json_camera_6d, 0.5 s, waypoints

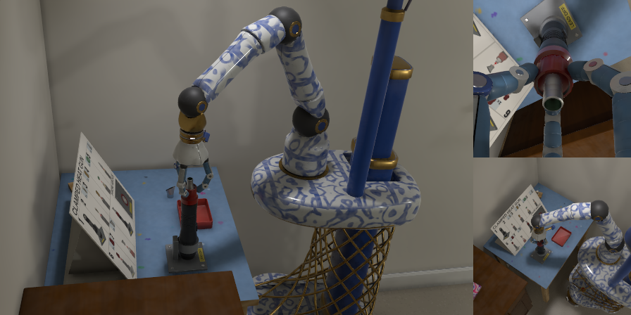R -128 82 1425, -8 87 49, 62 43 -65, 31, tips 0 -24 146, 23 13 146, -18 11 146. Base. Camera 1026, 7 -87 -49
{"arm": {"position": [-0.128, 0.082, 1.425], "rotation": [0.778, -0.252, 0.575, 0.622, 0.432, -0.653], "gripper": 0.031, "thumb": [0.000, -0.024, 0.146], "index": [0.023, 0.013, 0.146], "middle": [-0.018, 0.011, 0.146]}, "base": [0.000, 0.000, 0.000]}

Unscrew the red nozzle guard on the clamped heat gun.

{"arm": {"position": [-0.126, 0.081, 1.426], "rotation": [-0.185, -0.502, 0.845, 0.979, -0.019, 0.203], "gripper": 0.016, "thumb": [0.000, -0.004, 0.136], "index": [0.000, -0.007, 0.131], "middle": [0.007, 0.002, 0.132]}, "base": [0.000, 0.000, 0.000]}
